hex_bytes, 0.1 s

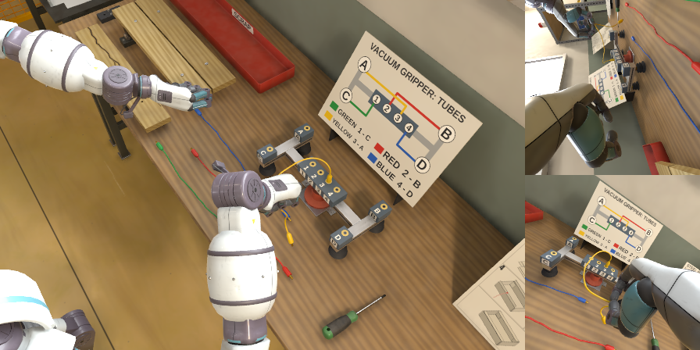R 44 1044 609, 2 100 4, 87 -4 49, 0, tips 25 48 134, 29 64 136, 9 56 78. L -177 1035 1010, 58 41 70, -79 10 60, 9, tips 24 -37 133, 26 -79 136, 8 -54 92. Camera 1229, 0 83 56, 100 0 0

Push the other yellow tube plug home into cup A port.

7F47F8820800800800FFF800800800800800800800800800800800800800800800EC1800800800800800800800800800
